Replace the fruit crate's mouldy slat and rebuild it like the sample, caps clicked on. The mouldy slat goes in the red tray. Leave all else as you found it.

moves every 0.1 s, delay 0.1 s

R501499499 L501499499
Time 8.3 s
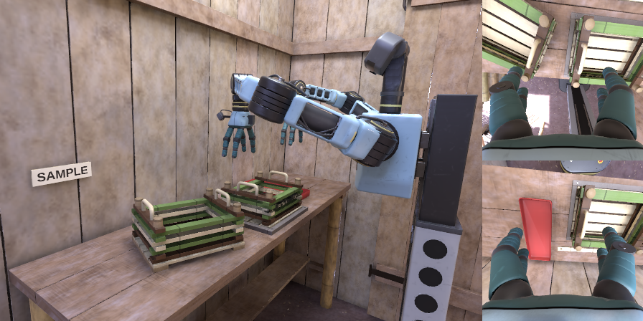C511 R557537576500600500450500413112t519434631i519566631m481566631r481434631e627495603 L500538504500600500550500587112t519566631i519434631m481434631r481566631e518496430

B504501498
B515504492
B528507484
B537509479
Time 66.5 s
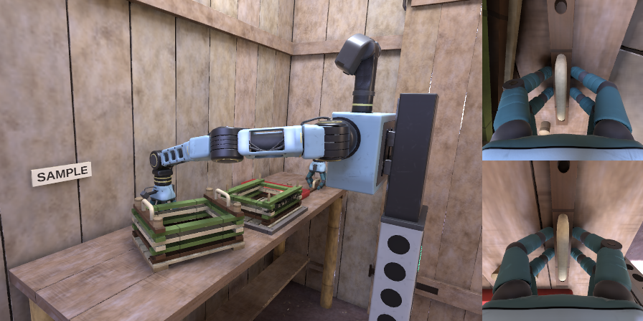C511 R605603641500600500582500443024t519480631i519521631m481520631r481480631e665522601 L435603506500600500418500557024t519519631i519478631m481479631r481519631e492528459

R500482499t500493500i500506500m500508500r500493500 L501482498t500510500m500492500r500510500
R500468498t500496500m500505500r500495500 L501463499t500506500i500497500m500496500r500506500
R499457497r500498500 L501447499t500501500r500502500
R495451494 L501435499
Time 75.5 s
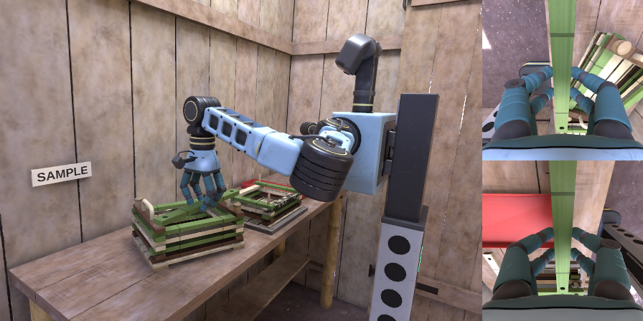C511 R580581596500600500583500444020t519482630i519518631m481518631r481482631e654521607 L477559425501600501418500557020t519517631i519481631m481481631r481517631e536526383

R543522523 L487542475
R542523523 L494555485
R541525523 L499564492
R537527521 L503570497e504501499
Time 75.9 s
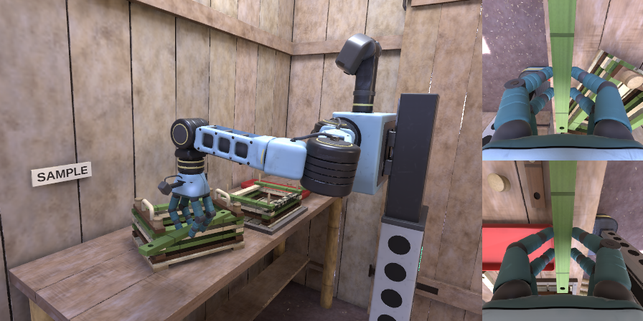C511 R594589604500600500583500444020t519482630i519518631m481518631r481482631e668521599 L473573418501600501418500557020t519517631i519481631m481481631r481517631e539524382

R532528518 L505571499e501503500
R524528512e511500490 L505564500
R515526508e504501496 L504553500e498506501
R508521504 L503538500e493498502
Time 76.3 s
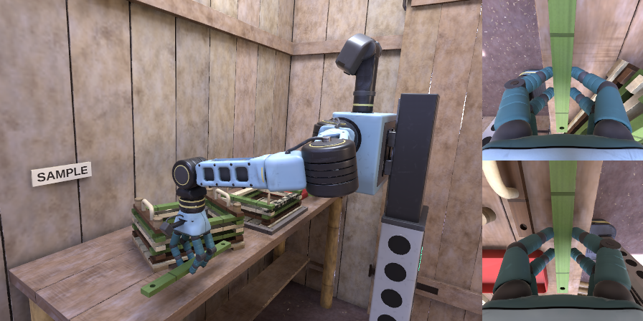C511 R603598610500600500583500444020t519482630i519518631m481518631r481482631e674520593 L474595417501600500418500557020t519517631i519481631m481481631r481517631e540525382

R504516502 L502524500e494497502
hold
R501505500500501500500 L501505500
hold
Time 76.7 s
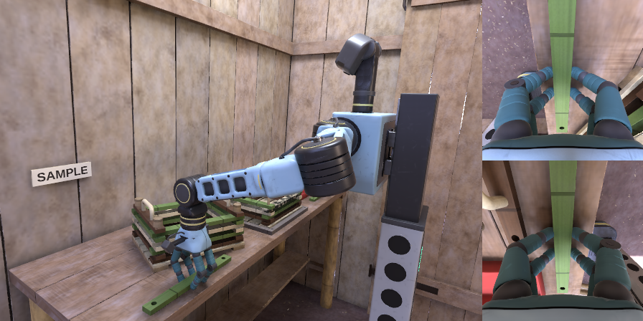C511 R605603610500600500583500444020t519482630i519518631m481518631r481482631e674521593 L474603417500600500418500557020t519517631i519481631m481481631r481517631e538525382

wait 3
R501499499
hold
L500500500
hold
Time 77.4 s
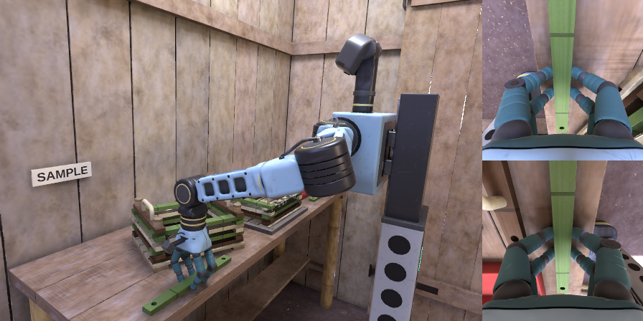C511 R605603610500600500582500443020t519482630i519518631m481518631r481482631e674521593 L474604418500600500418500557020t519517631i519481631m481481631r481517631e538525382

hold
R500500500t500510496i500482493m500482493r500518493 L500501500t500489496i500519493m500519492r500482492
R500501500t500504499i500494498m500494498r500506498 Lt500496499i500506498m500507498r500494498
Rt500499500i500501500m500501500r500499500 Lt500501500i500499500m500499500r500501500
R500499500t500497500i500503500m500503500r500497500 L501500500t500503500i500497500m500497500r500503500
R501492500t500495500i500505500m500505500r500495500 L501493500t500505500i500495500m500495500r500505500
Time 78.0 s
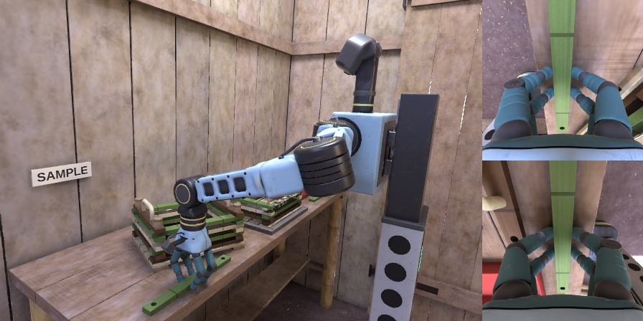C511 R605604610500600500582500443022t519481630i519520631m481519631r481481631e674521594 L474604418500600500418500557022t519518631i519480631m481480631r481519631e537524382

R500483499500498500500t500493500i500507500m500508500r500493500 L501483500500501500500t500508500i500492500m500492500r500509500
R496473496500493500500i500505500m500506500 L501465500500507500500i500495500r500507500
R491468493500486500500 L501450500500513500500m500497500r500504500
R484467488500481500500r500499500 L502440502500518500500e510502497
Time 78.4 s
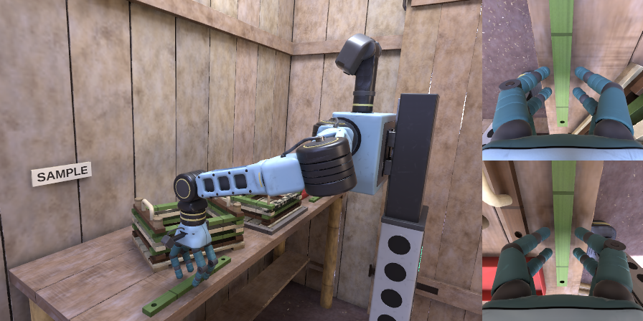C511 R604599610500600500583500445035t519474631i519526631m481526631r481474631e675521593 L474599418500600500419500558036t519526631i519473631m481474631r481526631e539524382

R479470484500479500500 L503436506500520500500
R474474481500478500500 L506437514500521500500
R471478479500478500500 L509441522500522499500
R470480478500478500500 L512446533500522499500
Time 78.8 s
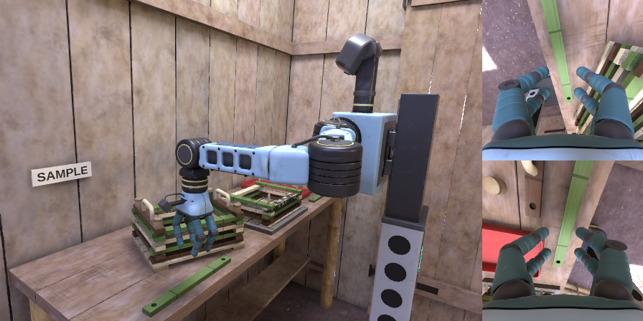C511 R598589605500600500593500464037t519473631i519527631m481527631r481473631e673521595 L475579420499600500432499574038t519527631i519473631m481473631r481527631e541524381

R469482477499478500500 L516451542500522499500
R469483477499478500500 L519457550500523499500
R469483477499478500500 L521462555500523500500
R469483477500478501500 L522469559500523500500
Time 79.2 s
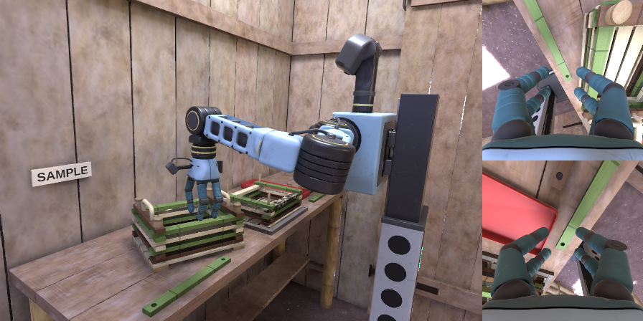C511 R588583598500600500599500489037t519473631i519527631m481527631r481473631e664521602 L479563432499600500453500588038t519527631i519473631m481473631r481527631e536523383

R468483477500478501500 L523475562500523499500
R469483477500478501500 L524484564500523499500
R468484476499478500500e458494516 L525493565501523499500e470494519
R468485476499478500500 L525503566501523499500e457491534
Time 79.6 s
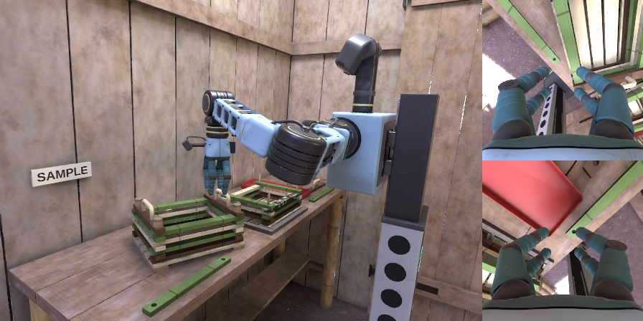C511 R577577591500600501599500514037t519473631i519527631m481527631r481473631e652521609 L486554451499600499477500597038t519527631i519473631m481473631r481527631e523520389

R468486476500478500500 L526509566501523499500e457491539
R468487476500478501500 L525514566500523499500e457490544
R467489475500478501500 L525517566501523500500
R467492475499478501500 L525518565501523500500
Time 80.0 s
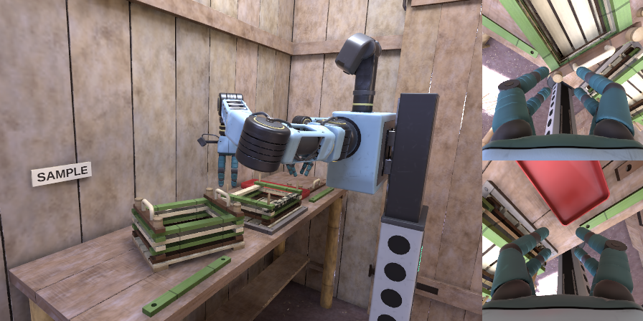C511 R567573583501600500592499538037t519473631i519527631m481527631r481473631e637518613 L493556473500600499502501600038t519527631i519473631m481473631r481527631e509517400

R467493474500478500500 L525518565501523500500
R467496474500478500500 L525519564501523499500
R466499474500478501500 L525520564501523500500
R467503475499478501500 L524524561501523500500
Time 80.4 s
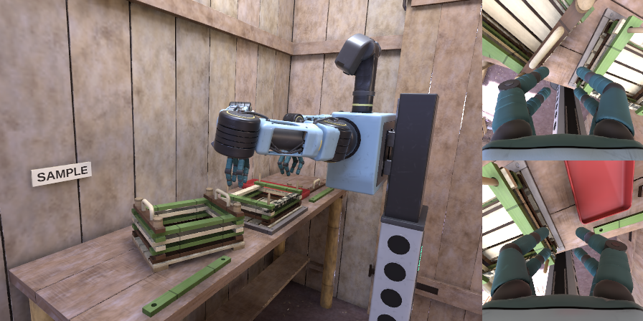C511 R556570575501600501580499560037t519473631i519527631m481527631r481473631e621517614 L500562494500600499528501596038t519527631i519473631m481473631r481527631e497515418

R469506476499479501500 L522527555501521500500e485505557
R475511481499481501500 L517530542501518500500e491507544
R482514486500485501500 L512529527502514500500
R490512491500490501500 L507522514502509500500
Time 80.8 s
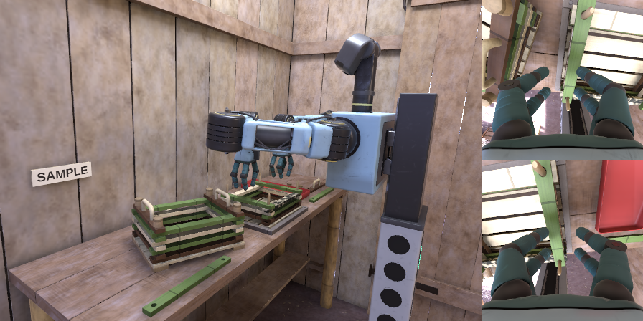C511 R545572567501600500564500577037t519473631i519527631m481527631r481473631e607518611 L506570512500600499549501587038t519527631i519473631m481473631r481527631e491516438

L504512506501505500500
R500502498
hold
hold
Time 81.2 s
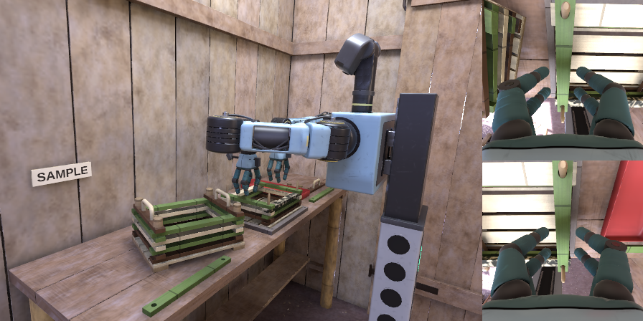C511 R542575565500600500557500582037t519473631i519527631m481527631r481473631e604519610 L508575516500600500556500583038t519527631i519473631m481473631r481527631e491518441

hold
R501509500 L501509500
R501518500 L502518500
R501524500 L502523500
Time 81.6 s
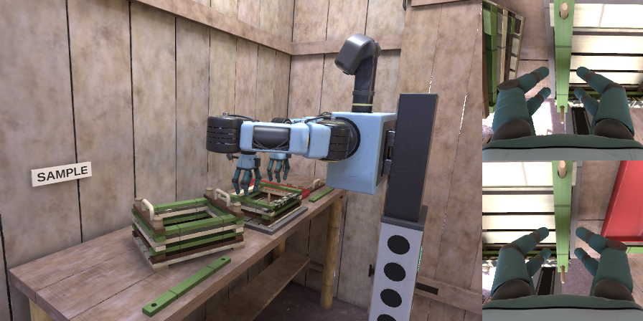C511 R542576565500600500557500582037t519473631i519527631m481527631r481473631e604519610 L508576516500600500556500583038t519527631i519473631m481473631r481527631e491518441

R501523499t500504500i500496500m500495500r500505500 L502522500t500495500i500505500m500505500r500495500
R501516499 L501516499
R501508499i500496500m500495500 L501509499t500495500i500505500m500505500r500495500
Rt500504500i500496500m500495500r500505500 Lt500495500i500505500m500505500r500495500
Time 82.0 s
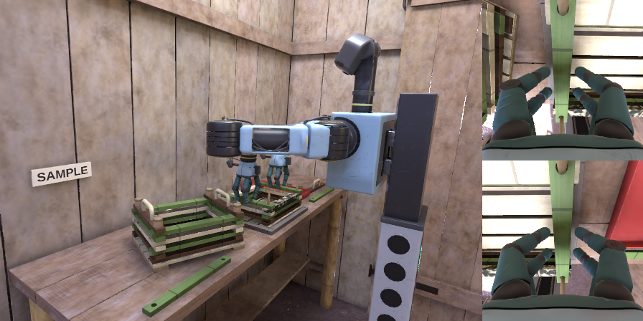C511 R542583565500600500557500582032t519476631i519524631m481524631r481476631e604522610 L508583516500600500556500583032t519524631i519476631m481476631r481524631e490521442

Ri500496500m500495500 Lt500495500i500505500m500505500r500495500
Rt500504500i500496500m500495500r500504500 Lt500495500i500505500m500505500r500495500
R501500500t500504500i500496500m500498500r500499500 Lt499500500i500501500m500501500r500495500
Rt500499501i500499500r500501500 Lt500495498i500509497m500509497r500491497
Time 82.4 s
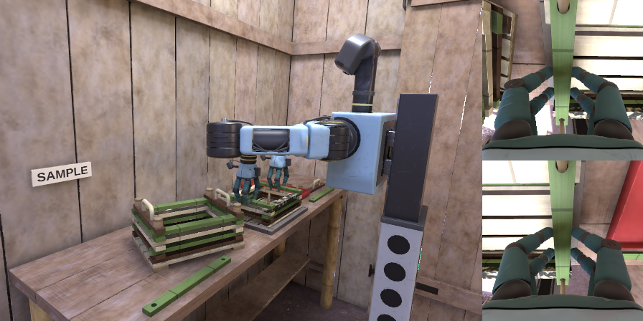C511 R543584565500600500557500582024t519480631i519520631m481520631r481480631e604523610 L508584516500600500556500583023t519519631i519480631m481480632r481519632e490522442

R501499500t500505498i500491497m500489496r500511496 L501499499t500488496i500518493m500519493r500483493
R501492499t500511495i500482493m500481492r500520492 L501492499t500484493i500525488m500526488r500476488
R501484499t500515494i500477490m500476489r500525489 L501484499i500524489r500477489
R501475499r500524490 L501475500
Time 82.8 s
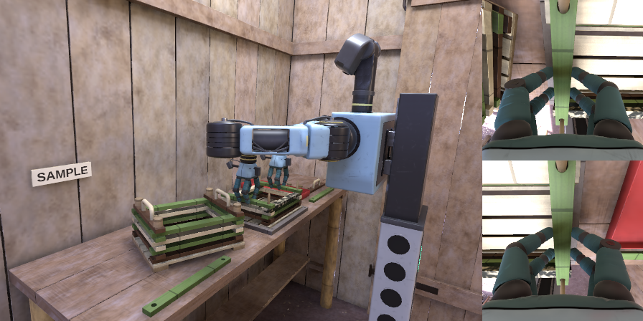C511 R543583565500600500557500582021t519481630i519518630m481518631r481481630e604523610 L508583516500600500556500583020t519518630i519481631m481481631r481517631e490521442

R501470499e500485499 L501470500
R501467500 L501467499t500486495
R501468500 L499467498
R501473503 L495466494
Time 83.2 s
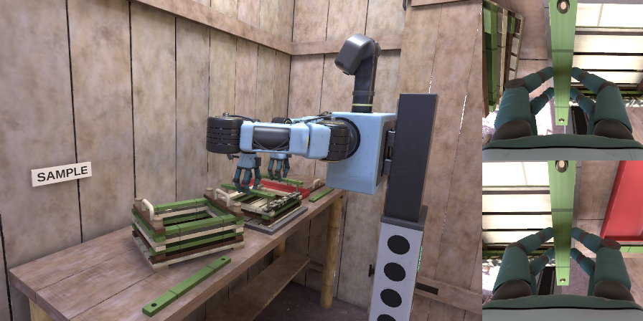C511 R543572565500600500557500582020t519482630i519518630m481518631r481482630e604517610 L508572516500600500556500583020t519518630i519481631m481481631r481517631e491517441

R502479507 L489466488
R505486516 L478470477
R507492524 L468475466e507493462
R509500533 L459482457e511495453
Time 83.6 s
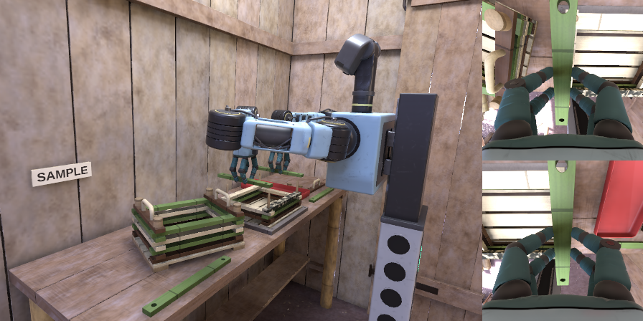C511 R543567568500600500557500582020t519482630i519518630m481518631r481482630e606516611 L504563511500600500556500583020t519518630i519481631m481481631r481517631e491515438

R510505539 L456487452
R512510543 L454491450
R512511544 L453492450
R512512544 L453494450
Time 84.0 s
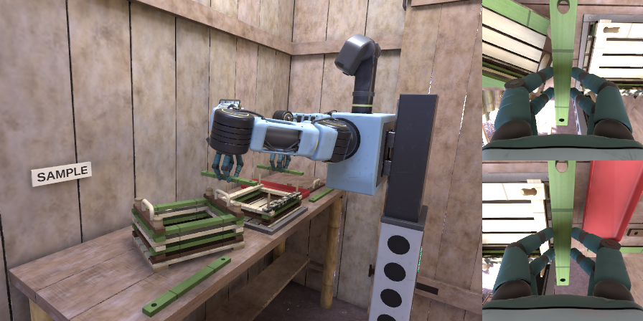C511 R546569581500600500557500582020t519482630i519518630m481518631r481482630e615517613 L489559496500600501556499583020t519518630i519481631m481481631r481517631e495514422

R512513544 L452495450
R512513544 L452497450
R512513544e520501500 L452498449
R512513544 L452499449
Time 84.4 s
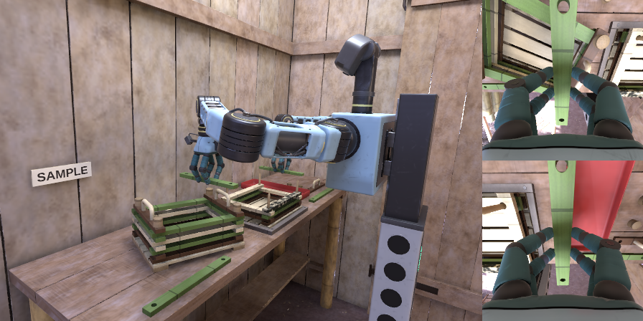C511 R550573597500600500557500582020t519482630i519518630m481518631r481482630e625520614 L472557478500600501556499583020t519518630i519481631m481481631r481517631e502516409

R512513544 L453500449
R512513544 L453500449
R513513544 L452500450
R512513544 L452500450
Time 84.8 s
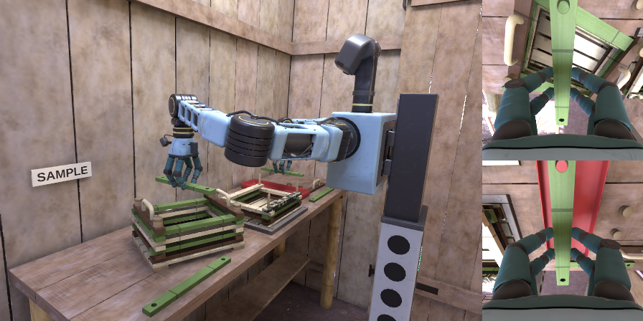C511 R553577610500600500557500582020t519482630i519518630m481518631r481482630e629520614 L458557464501600501556499583020t519518630i519481631m481481631r481517631e505517405

R512513544 L452500450
R512513544 L452500449
R512513544 L453501450
R512513545 L455504452
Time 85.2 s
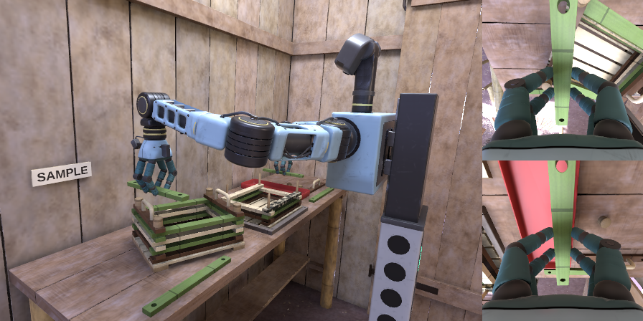C511 R556582624500600499557500582020t519482630i519518630m481518631r481482630e632521613 L442557448501600501556499583020t519518630i519481631m481481631r481517631e505517405

R513513545 L458508456
R512513544 L464515462e489497518
R512513544 L471524469
R512513544 L479535477
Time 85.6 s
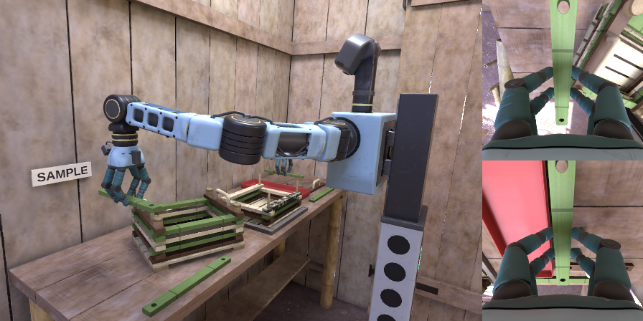C511 R560586639500600499557500582020t519482630i519518630m481518631r481482630e632523613 L429560434501600501556499583020t519518630i519481631m481481631r481517631e502517410

R512513544 L485545484
R511515543 L491555490
R511518541 L496563495
R510521536 L499567498
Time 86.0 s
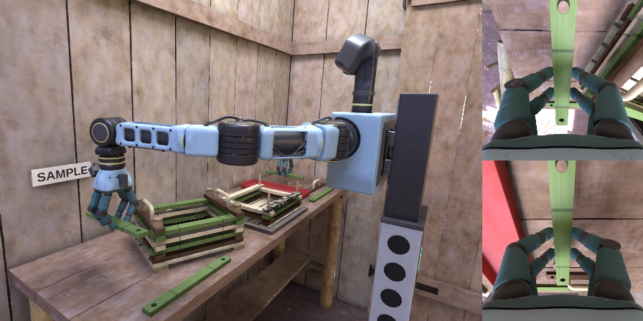C511 R564591654500600499557500582020t519482630i519518630m481518631r481482630e629524614 L424575429500600500556499583020t519518630i519481631m481481631r481517631e499519413

R509523530 L501566499
R506523521 L501559500
R504521513 L502548500
R502518506 L502534500
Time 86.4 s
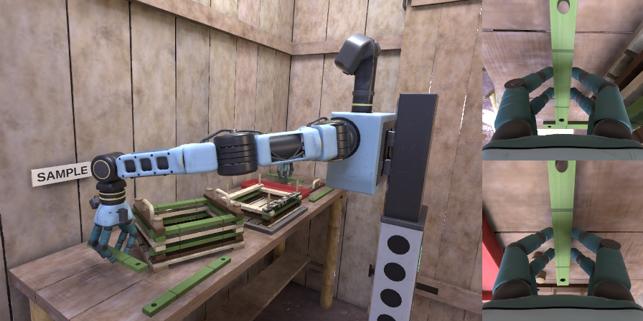C511 R566599663500600499557500582020t519482630i519518630m481518631r481482630e623528613 L424596428500600500556500583020t519518630i519481631m481481631r481517631e498526416

R501514502 L502522500
R501509500
L501505500
hold
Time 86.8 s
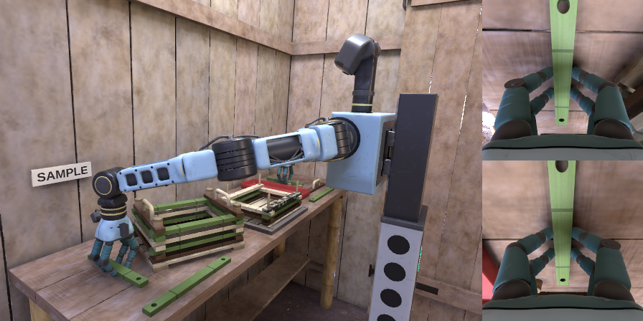C511 R566603664500600500557500582020t519482630i519518630m481518631r481482630e620530613 L424603428500600500556500583020t519518630i519481631m481481631r481517631e498529418

L501500500
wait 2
R500500499t500507498i500488496m500488496r500512496
Rt500501500i500501500m500501500r500501500
Rt500498500i500502500m500502500r500498500
R501499499t500496500i500504500m500504500r500496500
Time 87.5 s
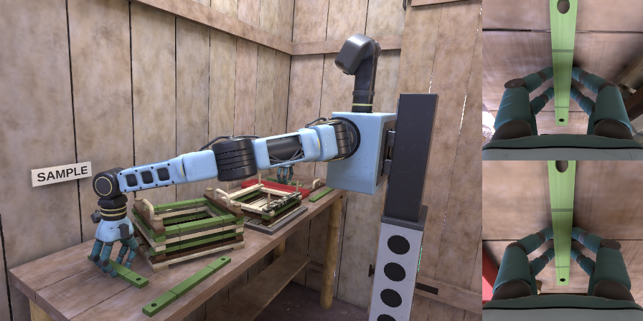C511 R566604664500600500557500582022t519481630i519519631m481519631r481481631e620530613 L424604428500600500556500583020t519518630i519481631m481481631r481517631e498530418

R501492500t500493500i500506500m500507500r500494500
R501483498500501500500t500493500i500506500m500508500r500494500
R500472491500505500500t500496501m500505500
R498465481500510500500
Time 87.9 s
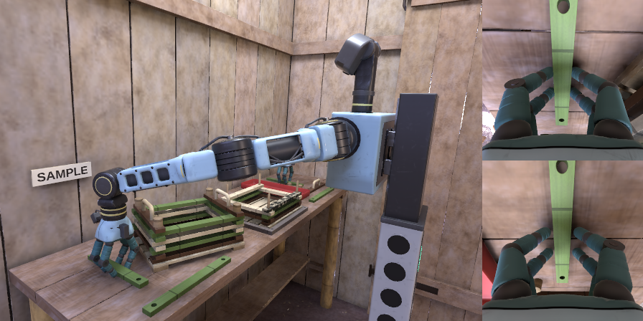C511 R566602664500600500557500582034t519474630i519525631m481525631r481475631e621529613 L424604428500600500556500583020t519518630i519481631m481481631r481517631e498530418

R495465466500515500500e524483501
R493468453500518500500e524484501
R491473441499520500500
R491477435499521500500
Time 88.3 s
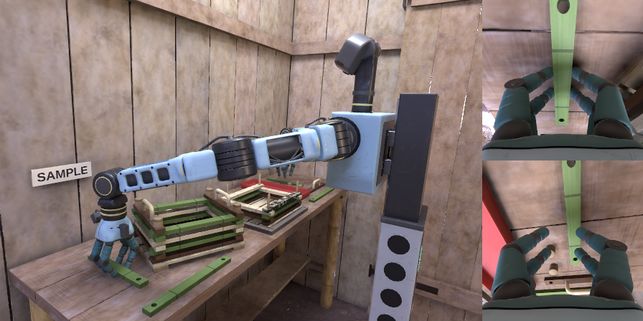C511 R565591656500600501568499574038t519473631i519527631m481527631r481473631e628524614 L424604428500600500556500583020t519518630i519481631m481481631r481517631e498529418

R490480432499521500500
R490481432499522500500
R489481432499522500500
R490482431499522500500
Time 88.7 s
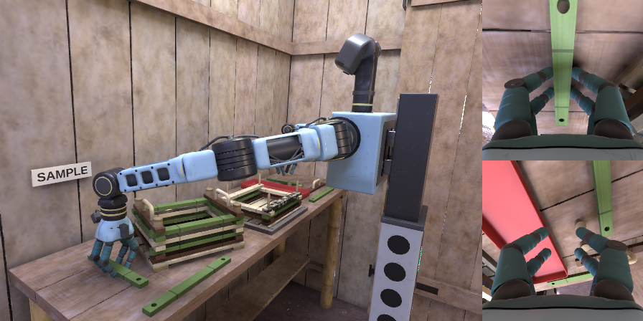C511 R561584635500600501583499556038t519473631i519527631m481527631r481473631e635522613 L424604428500600500556500583020t519518630i519481631m481481631r481517631e498529418

R489482431499521500500
R490482431498521500500
R489482431498521500500e484493502 Le498501502
R490482431499522500500
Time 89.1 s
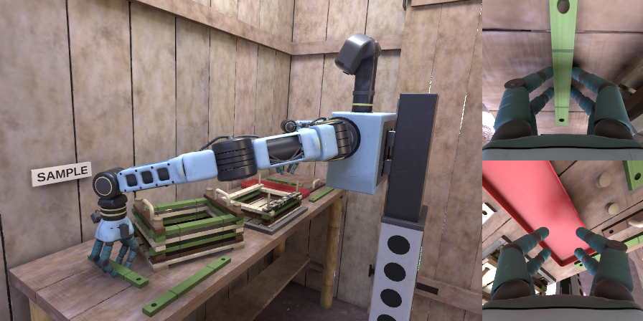C511 R558578613500600501594500534038t519473631i519527631m481527631r481473631e635521613 L424604428500600500556500583020t519518630i519482631m481481631r481518631e498529418

R490482432499522500500
R490483431499522500500
R489485431499521500500
R489488430499521500500
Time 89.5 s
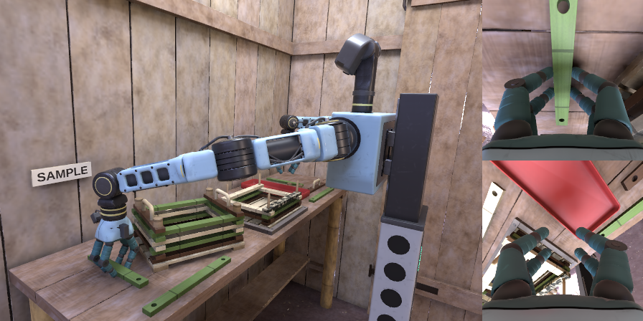C511 R554572591500600501599500511038t519473631i519527631m481527631r481473631e628519614 L424604428500600500556500583020t519518630i519482631m481481631r481518631e498529418

R489492430499521499500 Lt500487495i499524489m499525488r499477489
R489495430499522500500e447493491 Li499524489m499525488r499477489
R489498429499522500500e445493488 Li499523489m499525488r499477489
R489501429499522500500e442492482 Li499523489m499524488r499477489
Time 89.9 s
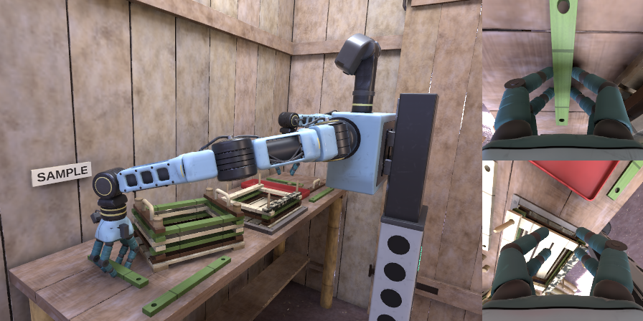C511 R550569568500600501599500487038t519473631i519527631m481527631r481473631e613517613 L424604428500600500556500583020t519518630i519482631m481482631r481518631e498529418

R490503429499521500500e440497477 Li499523490m499524489r499477489
R490505430499521500500e440498471
R490510433499520501500e445501470 Li499523490m499524489r499476489
R491515439499519501500
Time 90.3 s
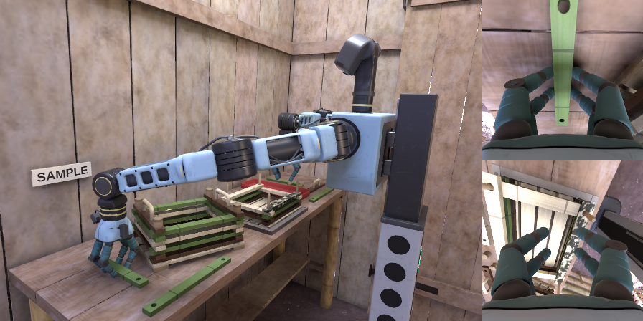C511 R547570546500600501593500464038t519473631i519527631m481527631r481473631e593515606 L424604428500600500556500583020t519518630i519482630m481482631r481518631e498530418

R494521454499517500500
R497523469498513500500
R499518483
R500510492499504501500 Li499523490m499524489r499476489
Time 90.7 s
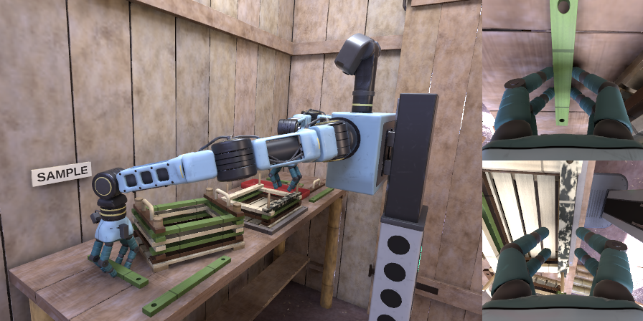C511 R544576529501600501584500446038t519473631i519527631m481527631r481473631e580516596 L424604428500600500556500583020t519518630i519482630m481482631r481518631e498529418

Li499523490m499524489r499476489
Li499523490m499524489r499476489
Li499523490m499524489r499476489
Li499523490m499524489r499476489
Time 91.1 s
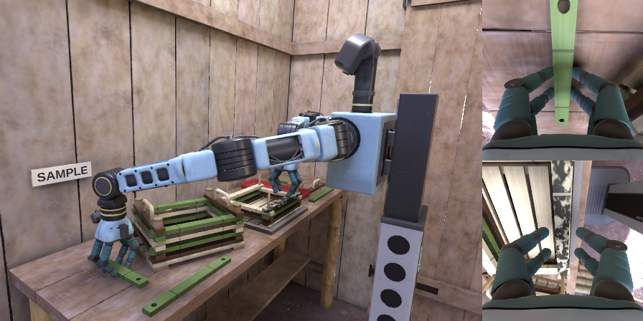C511 R544578527500600500582500443038t519473631i519527631m481527631r481473631e578518595 L424604428500600500556500583020t519518630i519482630m481482631r481518631e498529418

R501505501 Li499523490m499524489r499476489
R501514501 Li499523490m499524489r499476489
R501521501 Li499523490m499524489r499476489
R501523500 Li499523490m499524489r499476489
R501519500t500505500i500496500m500495500r500504500 Li499523490m499524489r499476489
